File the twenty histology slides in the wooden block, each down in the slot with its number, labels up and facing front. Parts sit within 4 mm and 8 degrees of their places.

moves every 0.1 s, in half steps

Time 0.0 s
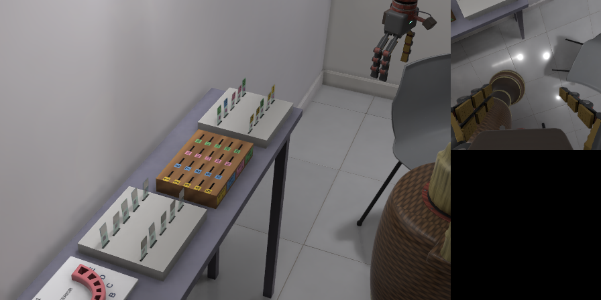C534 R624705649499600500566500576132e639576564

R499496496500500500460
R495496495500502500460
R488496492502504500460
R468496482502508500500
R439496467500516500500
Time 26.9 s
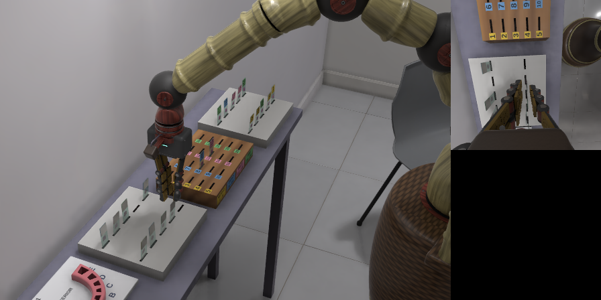C534 R478739551500600500592500460016e563609541

R502526502
R504522501
R504512499
R504502499
hold
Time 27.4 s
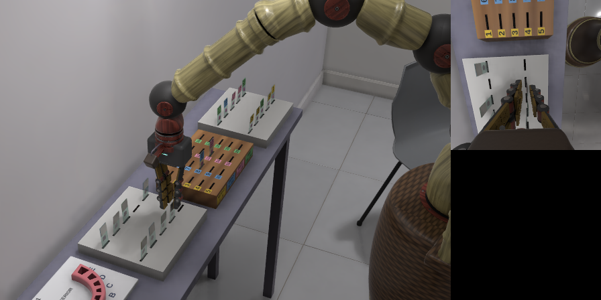C534 R478745551500600500592500460016e561612541

hold
hold
R502496500500500502484
hold
hold
hold
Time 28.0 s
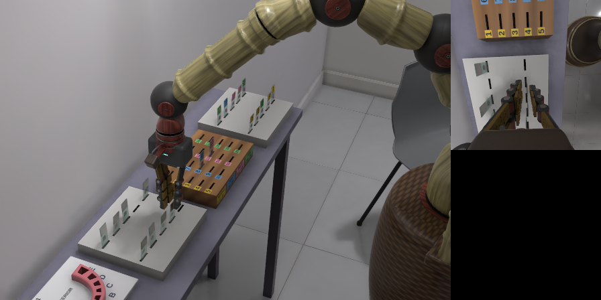C534 R478745551500600500592500460015e562611541

R502496502
hold
hold
hold
hold
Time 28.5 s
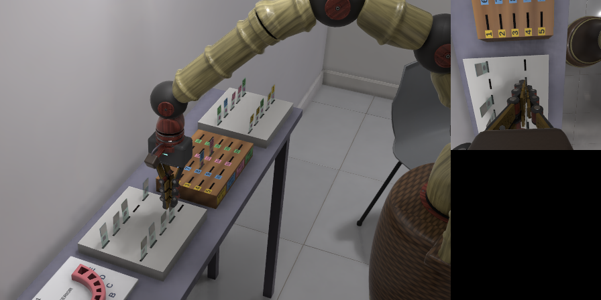C534 R478745551500600500592500460000e561612541

hold
hold
hold
hold
R504488499
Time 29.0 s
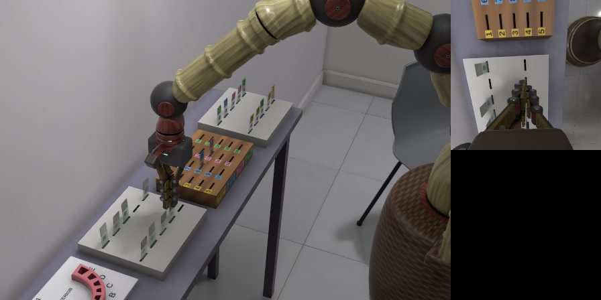C534 R478745551500600500592500460000e562612541

R504474499
R502448500
R502424502
R503410504500498498500
R507410505500492498500
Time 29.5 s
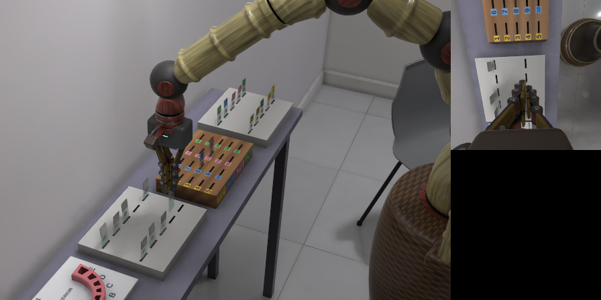C534 R478730551500600500592501461000e567604541

R509426515500476500500
R515444528500460500500
R522470543500442498500
R526488552500430498500
R529496556500424498500
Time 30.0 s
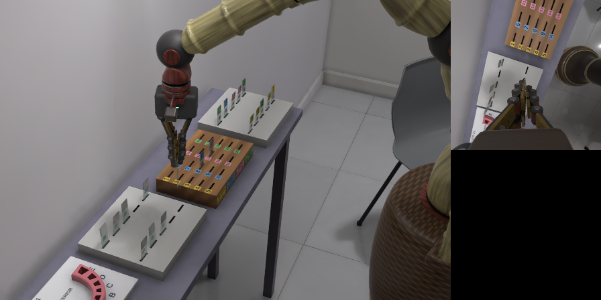C534 R482718560500600500600500503000e573598544

R529496556500422500500
R528496554500420500500
R530496553502420500500
R529496556502420500500
R529496556500420500500
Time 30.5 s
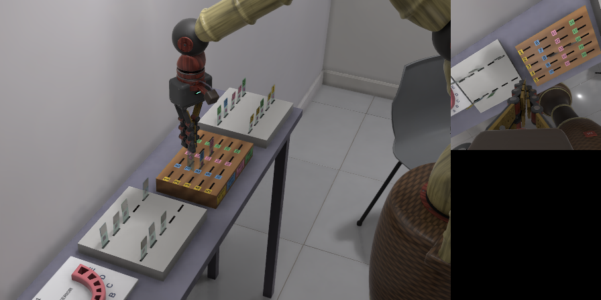C534 R489718575500600500571500570000e577596550

R529498556500420500500
R529498556502420500500
R528496554502422500500
R528494554502422500500
R529494556500420500500
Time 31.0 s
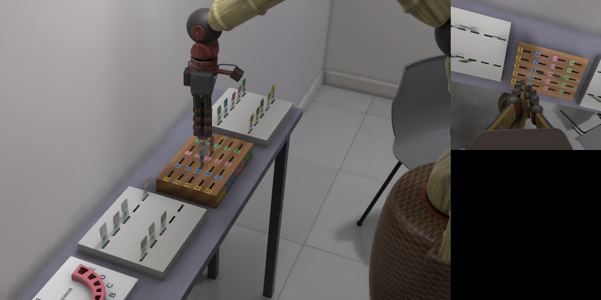C534 R496718590499600500505500600000e581595557

R529496556500420498500
R529498556502420500500
R529498556502420500500
R528496554500420500500
R528498554500422500500
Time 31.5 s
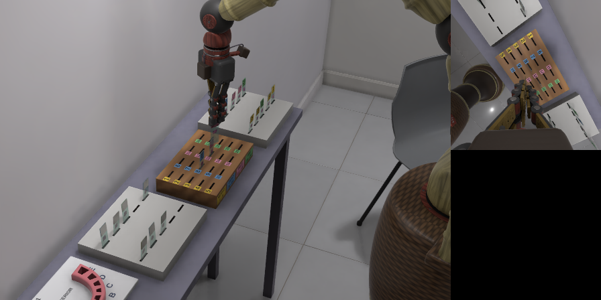C534 R503718605500600500435500576000e584595563

R525510548502432500500
R522522539502442500500
R515540526500462500500
R508554513500480500500
R505558503
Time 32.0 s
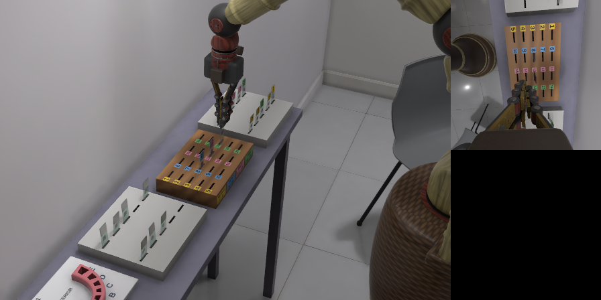C534 R507727614500600500408500540000e582600569

R504548499
R504528499
R506512499
hold
hold
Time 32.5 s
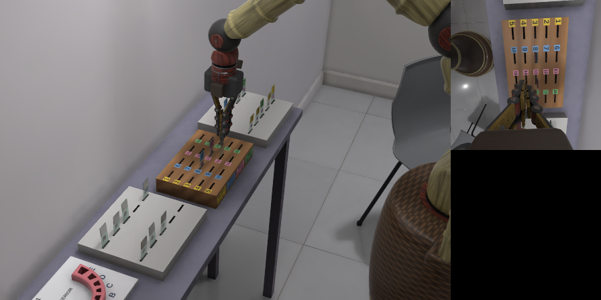C534 R508735614500600500408500540000e580603570

R502496502
hold
hold
hold
R502498500
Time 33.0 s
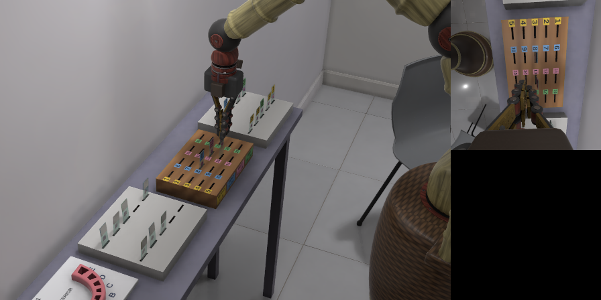C534 R507735614500600500408500540000e580603571

R502502500
R502504500
R504506501
R504508501
R504508499
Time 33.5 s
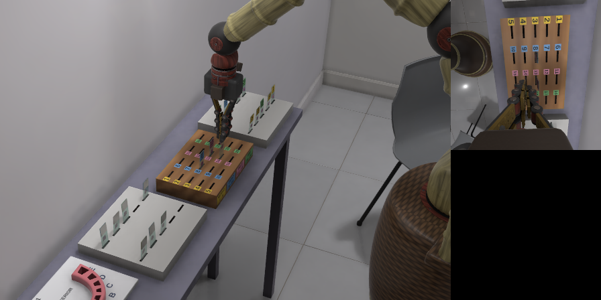C534 R507738615500600500408500540000e579604571

R502506500
R502506500
R502508500
R502508502
R502506502
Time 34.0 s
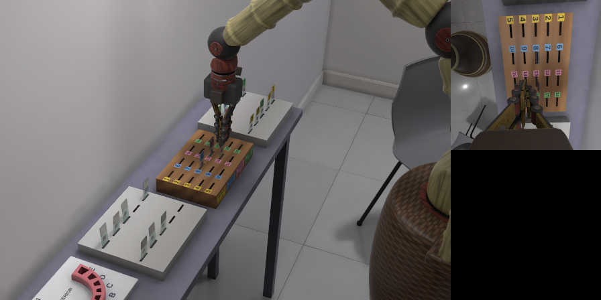C534 R507741615500600500408500540000e578606572

R504506499
R504506499
R504506499
R502506500
R502506500
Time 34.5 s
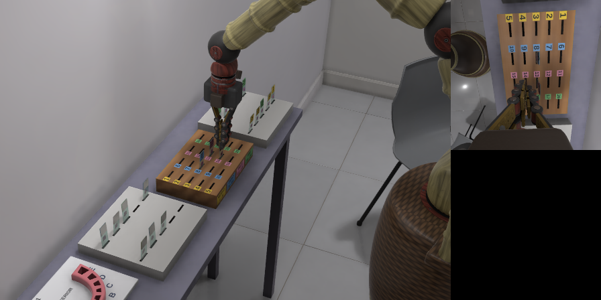C534 R507744614500600500408500540000e577607572

hold
hold
R504500499
hold
R504498499500500500510
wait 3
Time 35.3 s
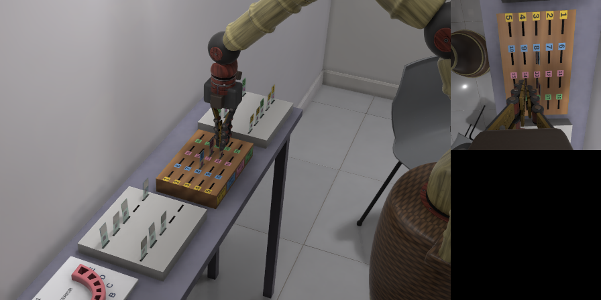C534 R507744614500600500408500540006e577607572

hold
R502496502
R502492502
R504482501
R502466500
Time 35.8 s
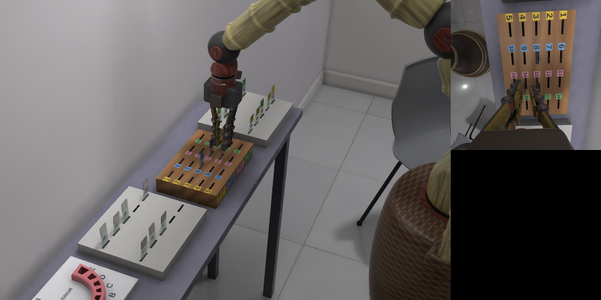C534 R507743615500600500408500540016e577607572

R501448496
R494448481
R484464458
R471484430
R459492410
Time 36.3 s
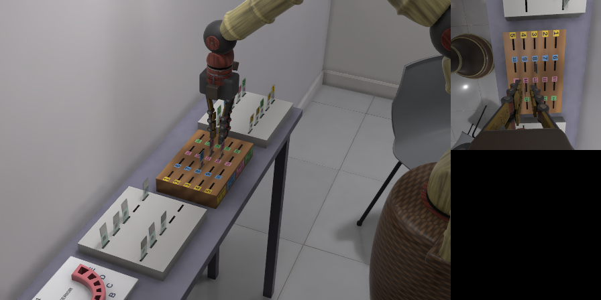C534 R503733606500600500408500540016e579602566

R454496399
R456496394
R456496394
R456496394
R454498395
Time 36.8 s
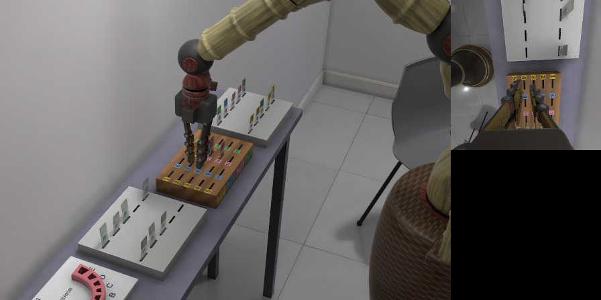C534 R490733577500600501408500540016e572603552

R453498393
R453498393
R454500395
R457506404
R466512419
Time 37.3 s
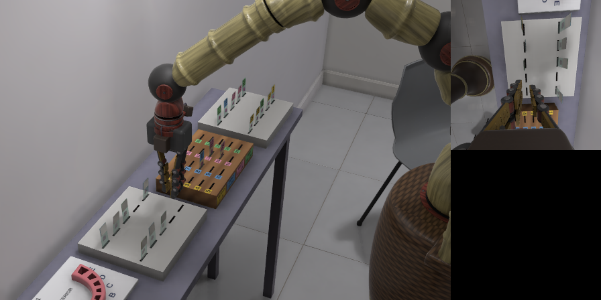C534 R478734551501600501408500540016e564607539

R477514441
R488508470
R498502490
R502496498
hold
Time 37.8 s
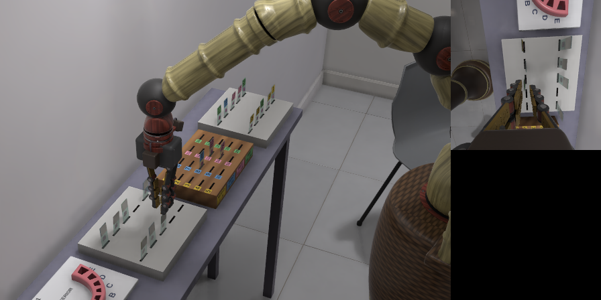C534 R473737540500600500408500540016e561610535

hold
hold
R504506501
R504514501
R504522499
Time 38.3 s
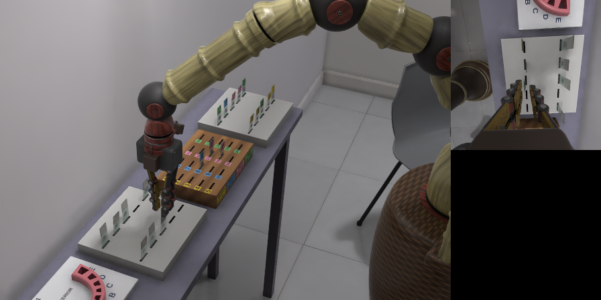C534 R473740540500600500408500540016e561611535

R504526499
R504522499
R504514501
R504504501
hold
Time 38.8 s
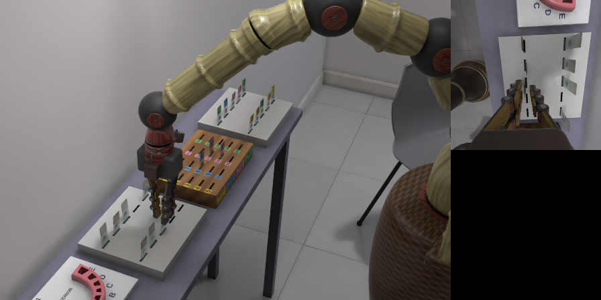C534 R473745540500600500408500540016e559614535

hold
hold
R502496500500500502484
hold
hold
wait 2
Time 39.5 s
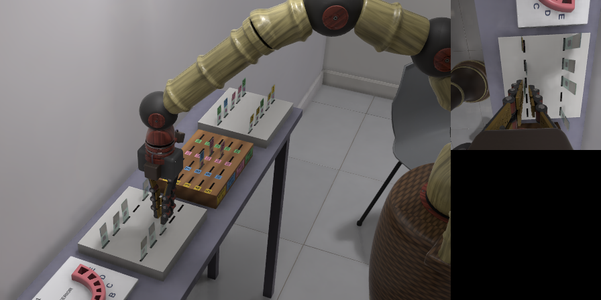C534 R473745540500600500408499540011e559614535

hold
R502494500
R504486499
R504474499
R504450501
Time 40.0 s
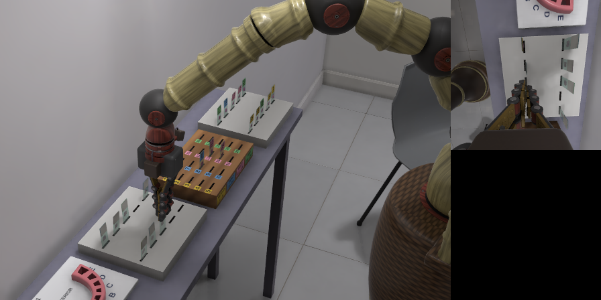C534 R473743539499600500408499540000e560612535

R504426501
R502410502
R505410503500502498500
R509424515500514498500
R516446530500528498500
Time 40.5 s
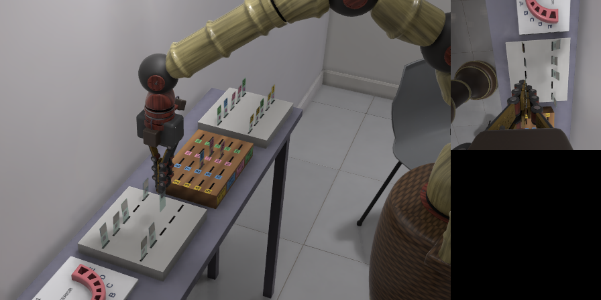C534 R474722541499600500410499544000e567603536

R523468548500548500500
R530486563500564500500
R536496573500572500500
R536496575500574500500
R536496575500574500500
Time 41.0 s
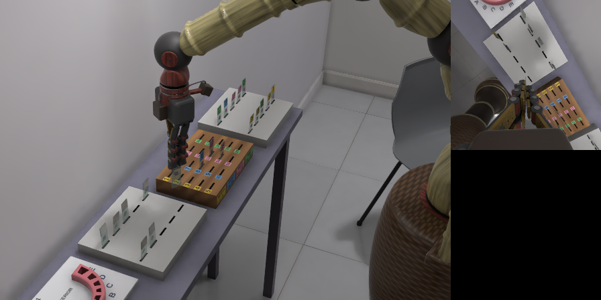C534 R481718558500600499449500586000e573598543

R538496574502574500500
R538498574502576500500
R536496573502576500500
R536496575500574500500
R536496575500574500500
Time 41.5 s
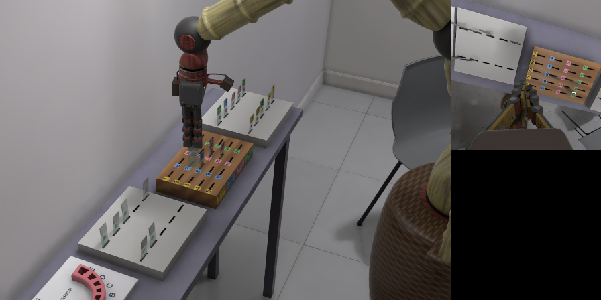C534 R490718578500600500518500598000e578596552

R536496575500576500500
R536496575502576500500
R536496575502574500500
R536496575502574500500
R538496574500576500500
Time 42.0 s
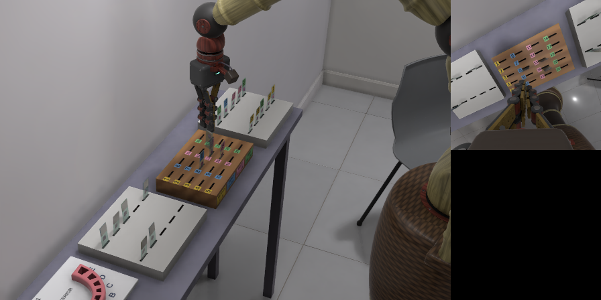C534 R500718599500600500578500563000e582596560

R538496574500576500500
R536496575502576500500
R536498575502574500500
R536498573502574500500
R534500571502572500500
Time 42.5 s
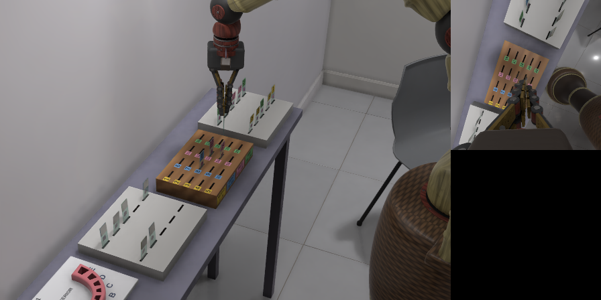C534 R509718619500600499600500496000e586597570

R530508560502560500500
R525522544500546502500
R515540526500526502500
R508554511502510500500
R502556502502504500500
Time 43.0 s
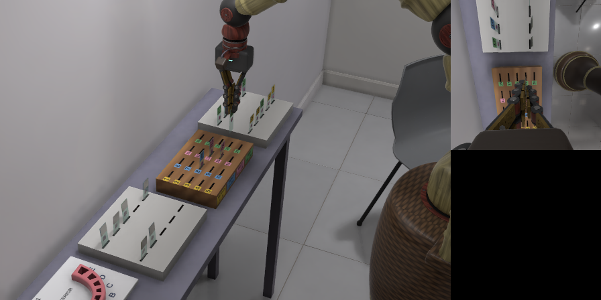C534 R514727630500600500592500461000e585601576

R502548498
R504528499
R504512499
R504500499
hold
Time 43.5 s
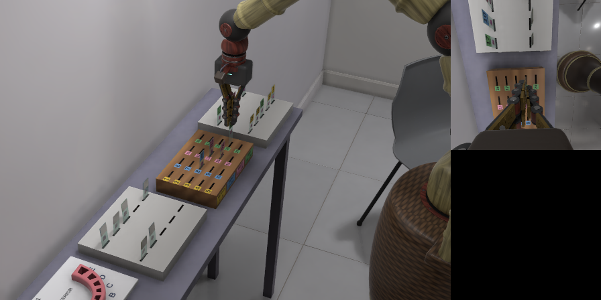C534 R514735630500600500592500460000e583605578

hold
R502498502
R502500502
R502502502
R504506501
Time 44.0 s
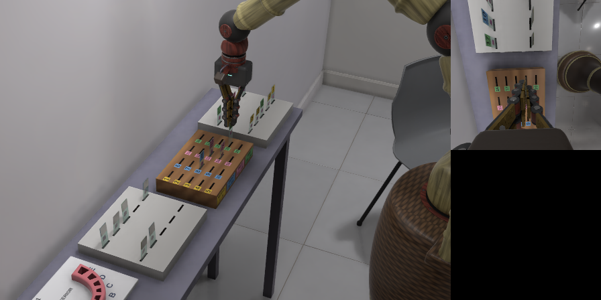C534 R514736630500600500592500460000e582605578

R504508501
R504508499
R502506500
R502508500
R502508500
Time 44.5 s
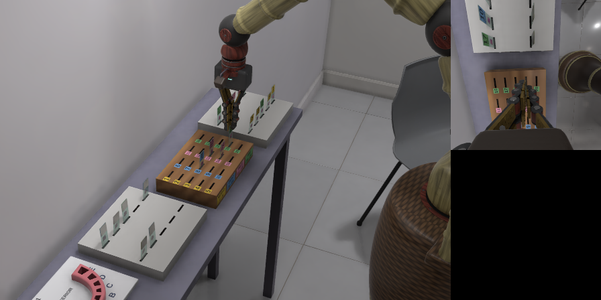C534 R514739630500600500592500460000e581607579

R504508499
R504506499
R504506501
R502506502
R502506500
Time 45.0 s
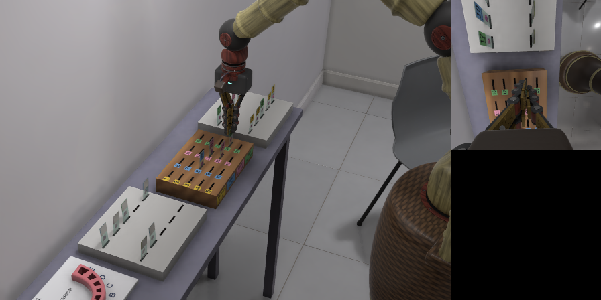C534 R514742630500600500592500460000e581608580

R502506500
R502506500
R504504499
hold
R504498501
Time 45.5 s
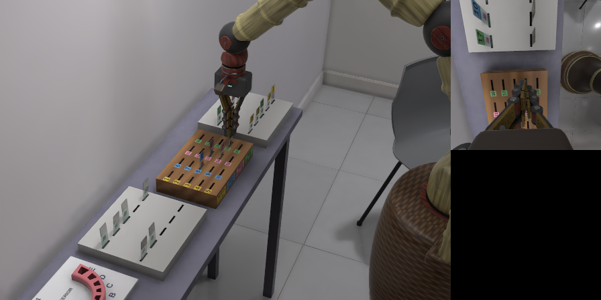C534 R514744630500600500592500460000e580609580

hold
hold
R502498500
hold
R502498500500500500510
hold
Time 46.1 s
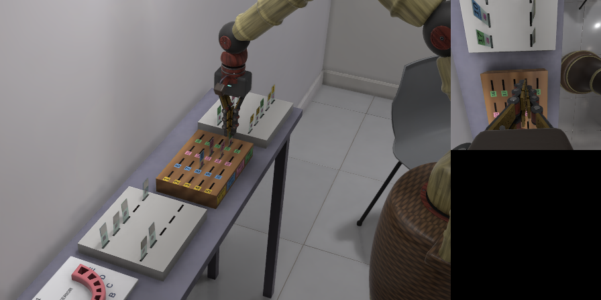C534 R514744630500600500592500460000e580609580

hold
hold
hold
hold
hold
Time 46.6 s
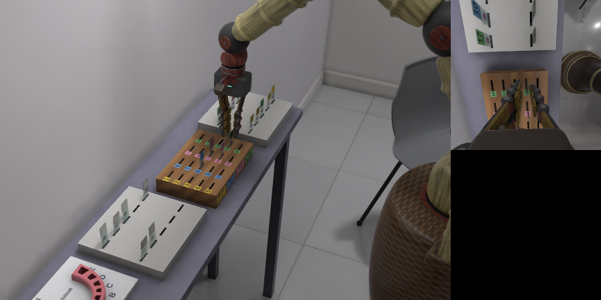C534 R514744630500600500592500460016e580609580

hold
R504490499
R504482499
R502466498
R499448496
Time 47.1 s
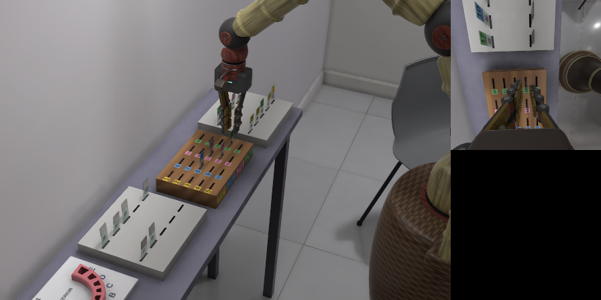C534 R514740630500600500592500460016e581607579

R492448481
R486466458
R473484430
R460494408
R456498394
